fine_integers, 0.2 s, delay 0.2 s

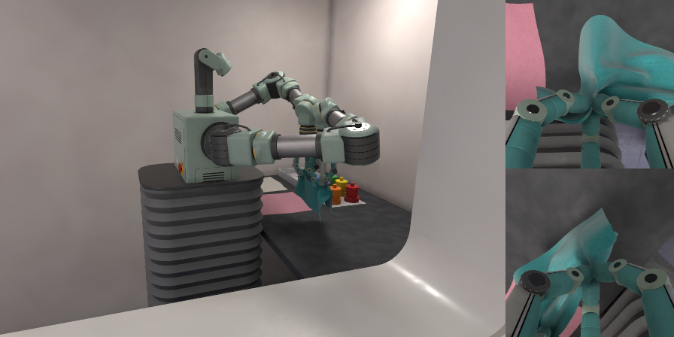R 376 -200 1066, 0 0 -100, -100 3 0, 3, tips 0 -5 143, 10 7 143, -9 7 143. L 380 -81 1065, 1 0 -100, 47 -88 1, 3, tips 0 10 143, 8 -3 143, -8 -3 143. Base. Camera -227 -1183 1396, 33 91 -24, 94 -34 1
37607,-19995,106575,-21907,22487,-1,259,0,-466,14350,952,714,14307,-914,670,14297,37964,-8110,106456,30443,7570,77,257,0,1026,14328,835,-293,14260,-815,-316,14278,0,0,0

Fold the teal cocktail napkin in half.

37607,-19990,106723,-21899,22496,-12,369,0,962,13441,-901,-458,12957,858,-527,12959,37977,-8082,106573,30456,7576,72,275,0,-380,13509,-1017,588,13030,1065,654,12939,0,-3,-1
